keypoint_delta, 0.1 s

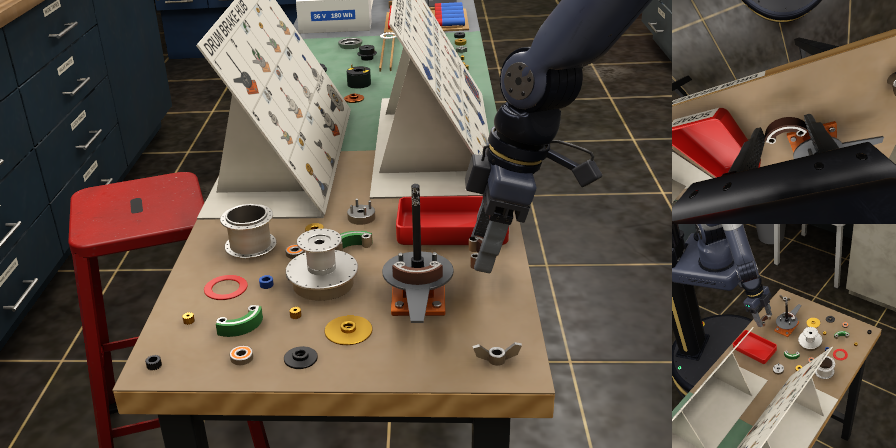R 144 529 878, -26 96 3, -9 1 -100, 59. Camera 573, -3 48 88, 100 7 0

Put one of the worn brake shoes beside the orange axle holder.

R501523501500500490502500509
